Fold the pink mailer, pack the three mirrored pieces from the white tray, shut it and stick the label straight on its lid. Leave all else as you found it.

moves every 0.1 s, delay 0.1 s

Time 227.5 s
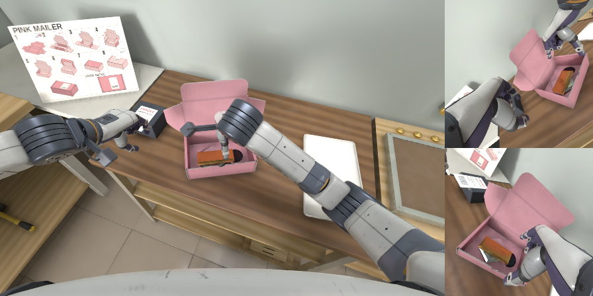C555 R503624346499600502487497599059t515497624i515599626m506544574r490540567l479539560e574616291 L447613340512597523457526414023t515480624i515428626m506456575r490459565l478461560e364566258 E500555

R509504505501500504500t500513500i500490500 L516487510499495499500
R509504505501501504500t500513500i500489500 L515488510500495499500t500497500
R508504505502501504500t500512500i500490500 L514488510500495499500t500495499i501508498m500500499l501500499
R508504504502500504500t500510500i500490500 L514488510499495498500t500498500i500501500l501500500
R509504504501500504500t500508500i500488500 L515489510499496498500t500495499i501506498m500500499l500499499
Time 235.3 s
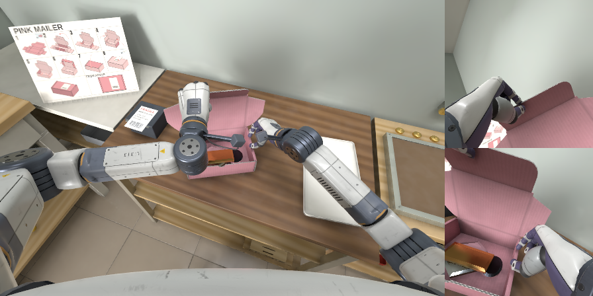C554 R526643361459590516496481598012t515527624i515566625m506544574r490540566l479539560e600620267 L490600368506550586507586450000t516460623i517448626m507455563r490458556l478459551e406595300 E500555

Rt496494501 L501521495514500502500
L501522497512500502500
Rt496493502 L500524498511500502500e507510497
L500520500508500502500
L500513503
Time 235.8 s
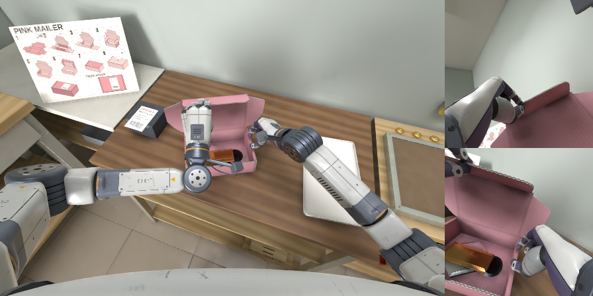C554 R527642361459590516496481598012t515528624i515566625m506544574r490540566l479539560e600620267 L491607364506525597504597475000t515459623i517448626m507455563r490458556l478458551e409601297 E500555

L499503505495499500500
L499493507485499498500
L499487507479499498500
Rt497493500 L499487504478500498500e493487506
Rt497492500 L499488504478500498500e494485508
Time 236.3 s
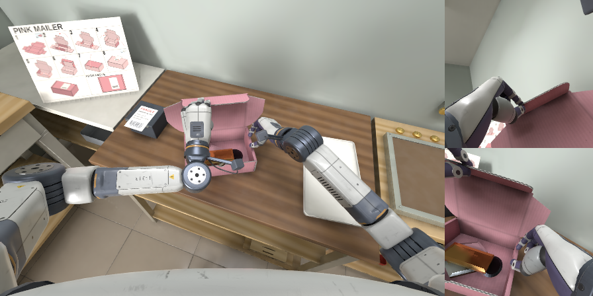C554 R527642361459590516496481598012t515527625i515566625m506544574r490540566l479539560e600619267 L491605365506537593506593463000t515460623i517449625m507455563r490458556l478458551e408600297 E500555

L499488508478500498500e497485509
L499491508483500498500e499488507
L500496505491500499500
hold
hold
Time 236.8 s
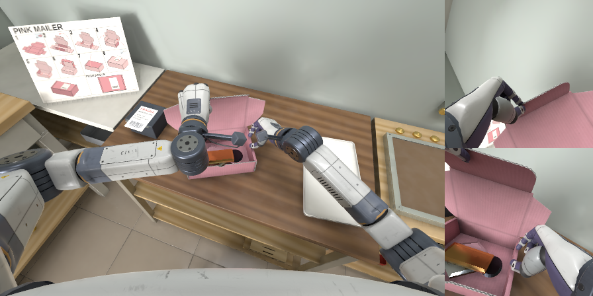C554 R527642361459590516496481598013t515526624i515566625m506544574r490540566l479539560e600619266 L491601366508563577509577436000t515460623i517449625m507455563r490458556l478458551e406594300 E500555

Lt503474488i506530483r500499500
Lt501491497i502511496
Lt500501500i500499500r500501500
Rt497493502 Lt500503500i499497500r500501500
Lt500505500i499495500
Lt500514500i498484499m500501505r500501504l500502504
Lt500511500i499484499m500501504l500501503
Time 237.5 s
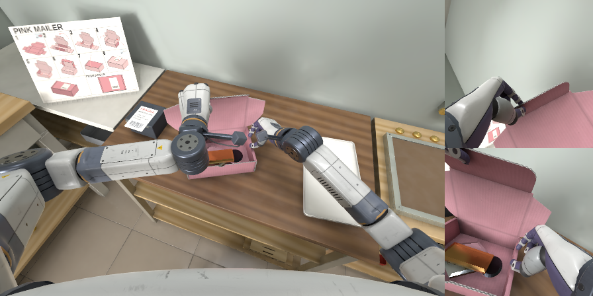C554 R527642361459590516496481598013t515527625i515566625m506544574r490540566l479539560e600619267 L491601366507563577508577436000t515464624i516446626m507455563r490458556l478458551e406594300 E500555

Lt500506500i499490499m500501508r500501507l501502506
Li500498500m500500504
Rt497493500 Lm500499504r500500504l501501504
Lm500500502r500500502
L500500501m500500502r500500502l500500502
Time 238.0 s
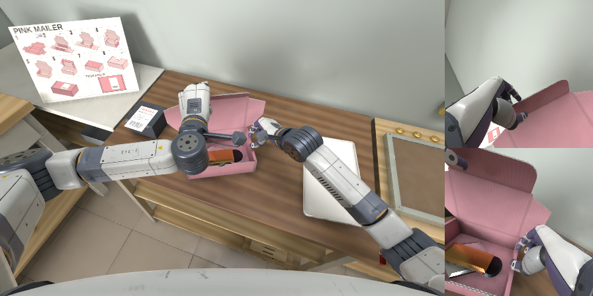C554 R527642361459590516496481598013t515527625i515566625m506544574r490540566l479539560e600619267 L491601366507563577508577436014t515473624i515432625m507456571r490460564l479461558e406594300 E500555

R500507500 L500499499m499500502
R501502500 L500496497
R502495499 L501494494m500500502
R501484499t497494501 L502490490
R502475500501500501500t499500500 L499487485499500498500
